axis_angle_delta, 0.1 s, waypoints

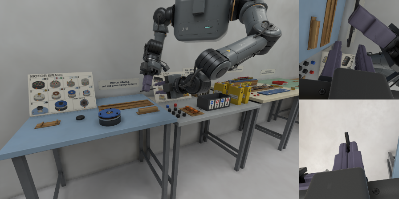R 486 -134 1088, 48 3 -88, -40 -88 -26, 5. L 455 -82 1089, -41 -88 -26, -11 -23 97, 26. Base. Camera 1041 172 1238, -85 -44 -31, -46 89 0

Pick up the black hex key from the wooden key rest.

right position: -0.1 0.0 -0.1; rotation: -0.89 0.08 -0.46 0.1; gripper: 0.0
left position: 0.0 0.0 0.0; rotation: 0.97 -0.23 0.11 0.6
base: 0.0 0.0 -13.1
